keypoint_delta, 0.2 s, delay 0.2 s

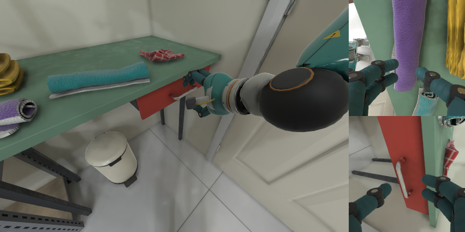R 51 198 293, -39 49 78, -21 -87 44, 44, tips 0 -31 145, 12 30 147, -12 29 147. L -398 41 117, -5 99 9, -47 -10 88, 25, tips 0 22 145, 12 -20 146, -12 -20 147. Base. Head -18 45. Camera 1039, 0 71 71, 100 0 0

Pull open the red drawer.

R523559524482465522490456503t500500501i500499500m500499500 L500500500502501496497500504t500499500i500500500m500499500 B500500500
